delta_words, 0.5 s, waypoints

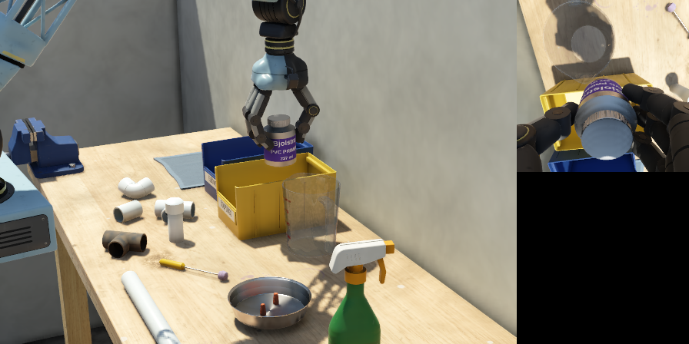R 35 547 1728, 0 100 -1, -98 0 -21, 60, tips 0 -40 175, 30 32 177, 0 43 178, -30 30 177. Camera 776, -1 34 94, 100 2 0

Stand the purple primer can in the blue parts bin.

R left 47 away 191 ccw 8 close 15t500525492i500489497m500475495r500491498
